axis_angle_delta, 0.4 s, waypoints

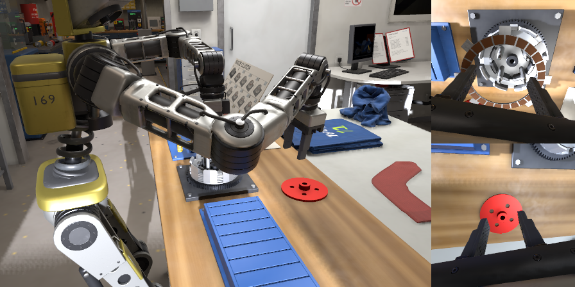R 479 -285 136, 0 17 -99, -6 98 17, 46. L 329 -127 130, 0 -8 -100, 40 91 -7, 81. Base. Camera -13 -915 468, 37 85 -37, 91 -41 -2

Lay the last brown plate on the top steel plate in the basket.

right position: 4.9 1.1 -6.3; rotation: -0.93 -0.03 0.36 9.8
left position: 0.3 1.3 -0.9; rotation: 0.89 0.10 0.44 4.7; gripper: 8.3
base: 0.0 0.0 0.0
